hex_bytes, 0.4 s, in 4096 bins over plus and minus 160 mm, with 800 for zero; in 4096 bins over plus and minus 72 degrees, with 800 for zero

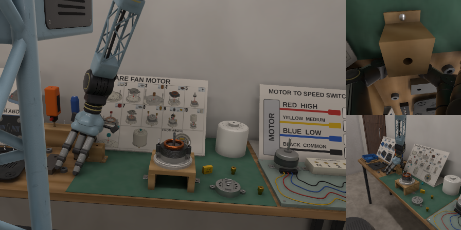R -294 499 962, -22 97 -6, -13 -9 -99, 8, tips 0 -19 157, 30 114 166, 0 13 160, -30 112 167. Base. Camera 1285, 2 32 95, 100 -6 0

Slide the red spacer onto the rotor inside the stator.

80580A7C8800800800FFF8007EF7FF8007DA8138008008008007B4828800800800
